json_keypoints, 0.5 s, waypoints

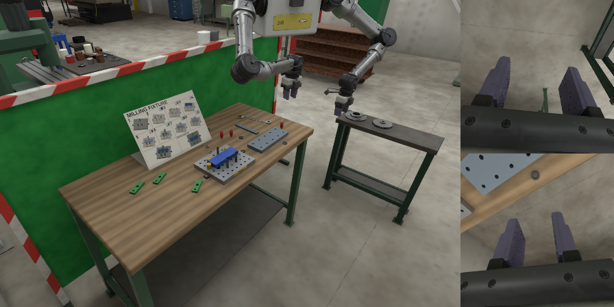R 206 -35 1160, 0 0 -100, -18 98 0, 36. L 249 280 1040, 0 0 -100, -44 90 0, 62. Base. Camera 1416 -746 1739, -79 25 -57, 30 95 -1
{"right": {"points": [206.1, -34.2, 1280.2, 211.2, -62.4, 1160.3, 201.1, -7.3, 1160.1]}, "left": {"points": [249.2, 280.4, 1159.8, 231.0, 317.1, 1039.8, 266.6, 243.5, 1039.8]}, "base": [0.0, 0.0, 0.000]}

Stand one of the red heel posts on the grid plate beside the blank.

{"right": {"points": [94.1, 7.9, 1129.3, 100.4, -19.4, 1009.3, 86.7, 34.9, 1009.3]}, "left": {"points": [249.4, 280.7, 1159.8, 231.2, 317.3, 1039.8, 266.8, 243.7, 1039.8]}, "base": [0.1, -0.1, 0.000]}
